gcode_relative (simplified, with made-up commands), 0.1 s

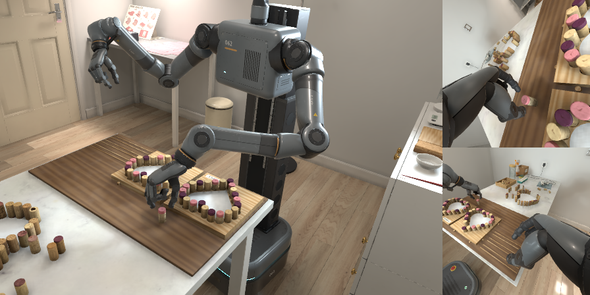R 439 -391 252, -26 43 -87, 94 34 -11, 21, tips 17 21 124, 26 73 125, 6 44 75, -13 40 67. L 634 156 75, 18 18 -97, -84 55 -5, 20, tips 17 -21 123, 26 -72 125, 6 -44 75, -13 -40 67. Base. Camera 1107 771 675, -67 -58 -47, -68 74 6

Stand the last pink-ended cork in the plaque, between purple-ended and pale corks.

T1 G91 G1 X0.0 Y0.0 Z0.0 A0.0 B0.0 C0.0 S21.1
T2 G91 G1 X-0.4 Y-1.0 Z-2.8 A0.3 B-0.4 C0.0 S20.2
